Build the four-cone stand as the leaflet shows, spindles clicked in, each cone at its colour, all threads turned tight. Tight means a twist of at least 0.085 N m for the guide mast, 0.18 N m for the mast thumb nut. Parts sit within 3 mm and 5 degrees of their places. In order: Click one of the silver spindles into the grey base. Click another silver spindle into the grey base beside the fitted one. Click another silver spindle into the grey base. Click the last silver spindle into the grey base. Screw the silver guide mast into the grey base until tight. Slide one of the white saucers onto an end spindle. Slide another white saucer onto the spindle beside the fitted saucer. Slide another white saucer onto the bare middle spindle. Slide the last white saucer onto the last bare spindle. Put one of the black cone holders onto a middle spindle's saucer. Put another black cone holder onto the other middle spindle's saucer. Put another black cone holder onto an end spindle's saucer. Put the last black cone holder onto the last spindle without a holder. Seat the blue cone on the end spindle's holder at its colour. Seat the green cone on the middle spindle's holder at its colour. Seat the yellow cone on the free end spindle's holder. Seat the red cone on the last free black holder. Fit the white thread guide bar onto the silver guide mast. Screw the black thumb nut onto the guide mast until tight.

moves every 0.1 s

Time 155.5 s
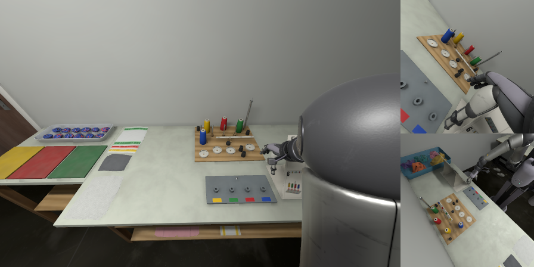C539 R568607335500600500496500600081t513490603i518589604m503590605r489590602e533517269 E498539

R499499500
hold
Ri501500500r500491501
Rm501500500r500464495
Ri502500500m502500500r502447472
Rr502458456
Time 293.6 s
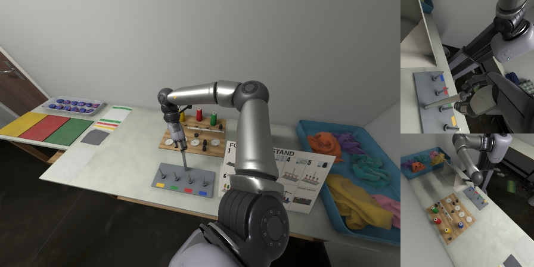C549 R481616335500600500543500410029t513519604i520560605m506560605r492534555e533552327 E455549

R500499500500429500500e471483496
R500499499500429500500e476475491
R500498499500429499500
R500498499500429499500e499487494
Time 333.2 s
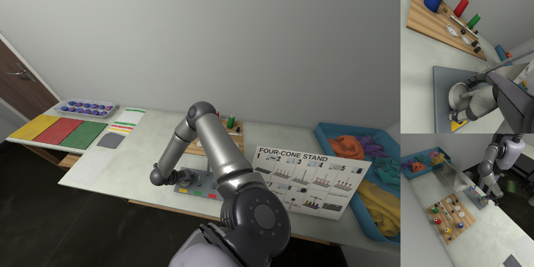C549 R480669319500600500587500550067t513500604i520579605m505579605r492534553e502569328 E455549

hold
hold
R500489499t500499500i500501500m500501500
R502476502
R505462514
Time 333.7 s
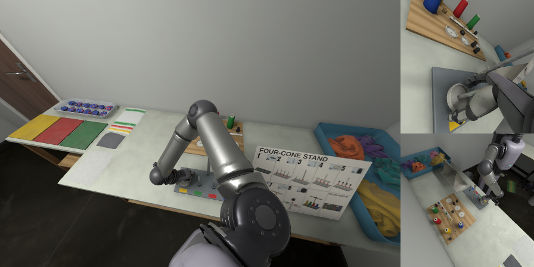C549 R481666319500600500587500550068t513499604i520579606m505579605r492534555e503566328 E455549

R510455528
R514458542
R517465551
R519475557500500500500
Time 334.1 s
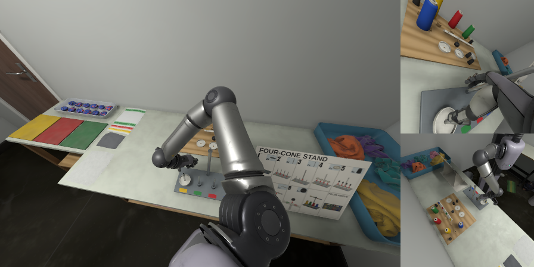C549 R485652332500600500587500550068t513499604i520579606m505580605r492534555e516556329 E455549

R520483560
R521493562
R521502563
R521511562
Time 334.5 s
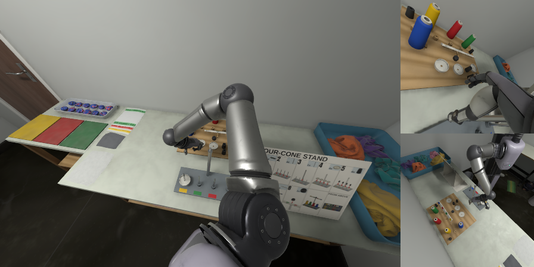C549 R492648353500600499587500550068t513499604i520579606m505580605r492534555e526555329 E455549

R520519560
R519525558
R517528554
R513527543
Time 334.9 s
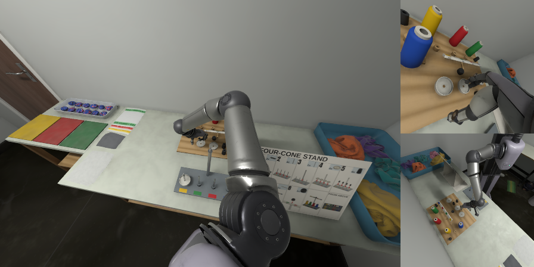C549 R498656374500600499587500549068t513499604i520579606m505580605r492534555e525563330 E455549

R509523529
R505515515
hold
hold
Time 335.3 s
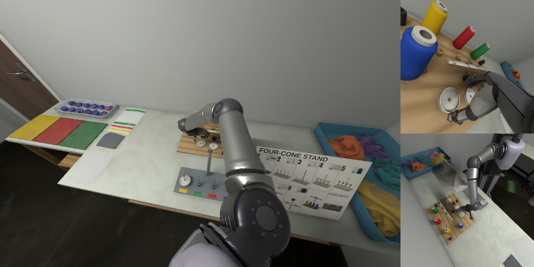C549 R501662382500600500587500550068t513499604i520579606m505580605r492534555e522569331 E455549

hold
hold
R500507500
R501515500
R502522500
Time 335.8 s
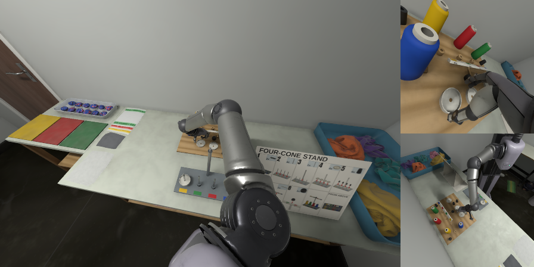C549 R501665382500600500587500550068t513499604i520579606m505580605r492534555e521570331 E455549

R502524501
R501523500
R501519499
R500511499
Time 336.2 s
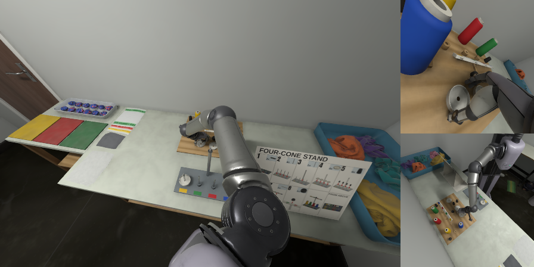C549 R502673383500600500587500550068t513499604i520579606m505580605r492534555e518576331 E455549

R500505499
hold
Rt500505500i500497500m500496500
Ri500496500m500495500
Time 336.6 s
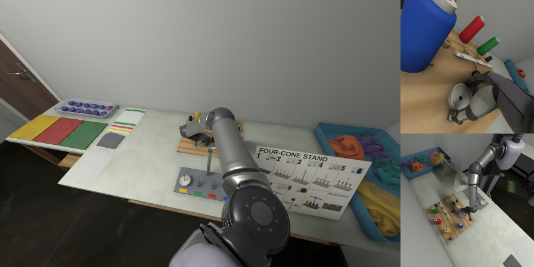C549 R502674383500600500587500550067t513500604i520579606m505580605r492534555e517577331 E455549

Rt500505500i500496500m500495500
Rt500505500i500496500m500495500
Rt500505500i500496500m500495500
Rt500505500i500496500m500495500
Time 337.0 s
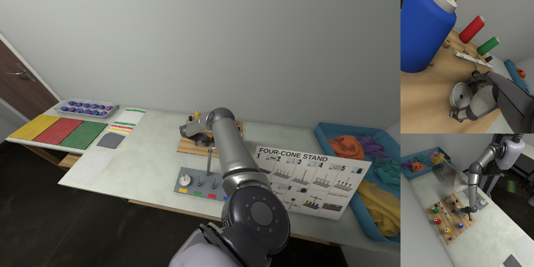C549 R502674383500600500587500550057t513505604i520574605m505575605r492534555e517577331 E455549

Rt500505500i500496500m500495500
Rt500501500i499500500m500495500
Rt500503500i499499500m500499500
Rt500508500i499497500m500497500r500500499
Rt500512500i500495500m500496500r500500497
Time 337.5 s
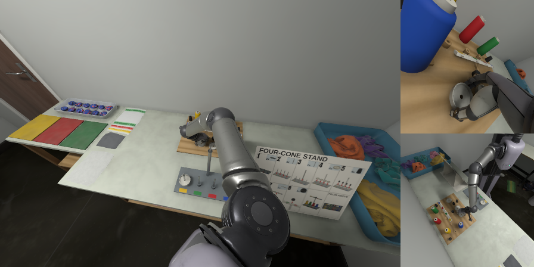C549 R502674383500600500587500550054t513506604i520573605m505573605r492534555e517577331 E455549

hold
Ri500494500m500494500
Rr500500498
R500500499r500500498
hold
Rr500500498
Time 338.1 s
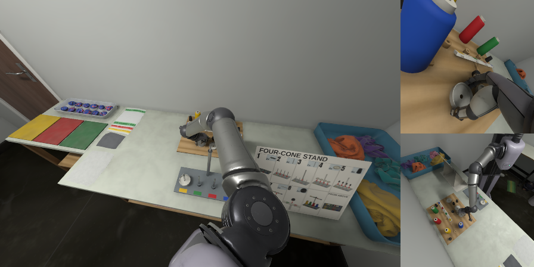C549 R502674383500600500587500550053t512507605i520572605m505573605r492534550e517577331 E455549

R500495498
R499486498
R495474493r500501498
R487464485
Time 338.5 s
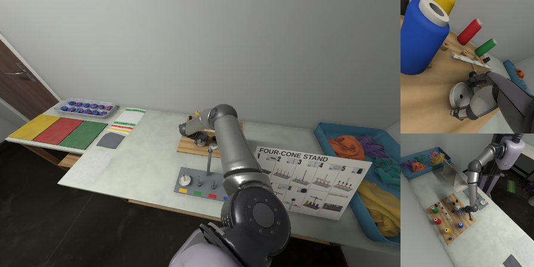C549 R501669381500600500587500550053t512507605i520572605m505573605r492534548e519574331 E455549

R479459475
R473457468
R470457464t501511499r500501499e505472496
R468457462
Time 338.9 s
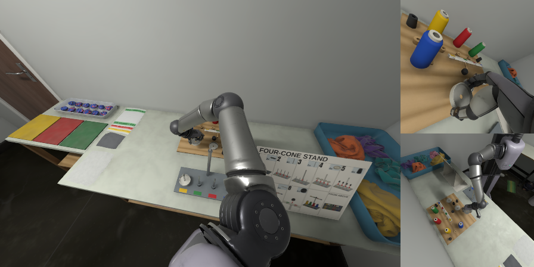C549 R492654371500600500587500550053t513507605i520572605m505573605r492535547e521563330 E455549

R467459460
R466461459
R465465458
R464468457
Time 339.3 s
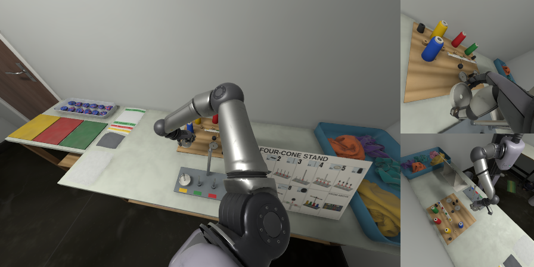C549 R480641357500600500587500550053t513507604i520572605m505573605r492536547e519554328 E455549

R462472455
R461477453
R460483452
R459488451
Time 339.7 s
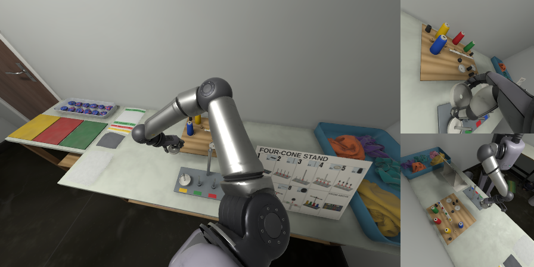C549 R466633341500600501587500550053t513507604i520572605m505573605r492536547e510549325 E455549

R459496452
R460504453
R467513461
R478519472
